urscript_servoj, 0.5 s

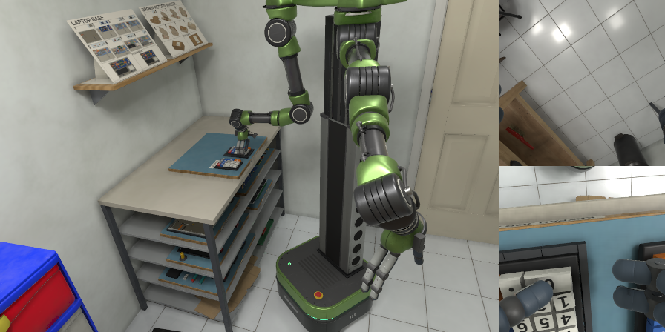R joints 48 -19 107 -32 -89 -88, 220 -437 47, 10 8 -99, 75 65 13, 43, tips 0 -30 127, 12 30 130, -12 31 131. L joints 50 78 3 -31 -107 -52, 467 761 334, 0 -1 -100, -100 0 0, 126, tips 0 75 145, 12 -74 147, -12 -74 147. Torso joints 810. Base. Camera 931 1069 906, -38 -78 -49, -87 48 -10
servoj([0.8463, -0.3295, 1.8698, -0.5653, -1.5466, -1.5420]) # right
rq_move(167) # right
set_thumb([0.000, -0.030, 0.127]) # right
set_index([0.012, 0.030, 0.130]) # right
set_middle([-0.012, 0.031, 0.131]) # right
servoj([0.8664, 1.3559, 0.0603, -0.5382, -1.8730, -0.9082]) # left
rq_move(0) # left
set_thumb([0.000, 0.075, 0.145]) # left
set_index([0.012, -0.074, 0.147]) # left
set_middle([-0.012, -0.074, 0.147]) # left
set_torso([0.810])
set_base([0.000, 0.000, 0.0000])

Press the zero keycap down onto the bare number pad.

servoj([0.8467, -0.3249, 1.8746, -0.5556, -1.5576, -1.5519]) # right
rq_move(153) # right
set_thumb([0.000, -0.037, 0.133]) # right
set_index([0.012, 0.033, 0.132]) # right
set_middle([-0.012, 0.034, 0.133]) # right
servoj([0.8623, 1.3616, 0.0520, -0.5380, -1.8731, -0.9030]) # left
set_torso([0.809])
set_base([0.000, 0.000, 0.0004])
